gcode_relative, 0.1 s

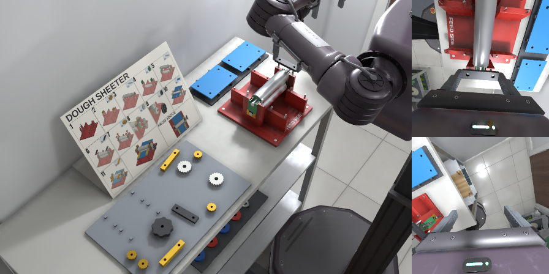R 446 -377 217, 0 0 -100, -33 -94 0, 110. L 433 -113 156, 0 0 -100, 100 0 0, 83. Base. Camera -117 969 1206, 41 -48 -77, -77 -64 0

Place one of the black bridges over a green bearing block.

T2 G91 G1 X-0.1 Y0.1 Z-1.7 A0.0 B0.0 C0.0 S73.6
